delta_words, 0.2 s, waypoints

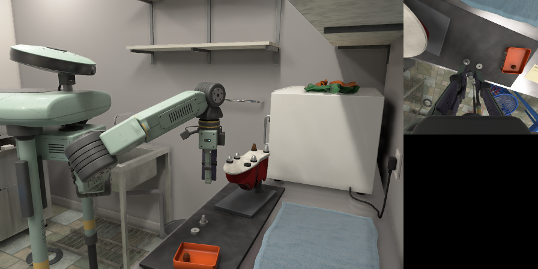R 22 315 883, 0 100 1, -12 1 -99, 16. Base. Camera 1406, 0 21 98, 100 0 0

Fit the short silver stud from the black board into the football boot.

R right 26 up 42 away 20 ccw 9 close 16 B500500500
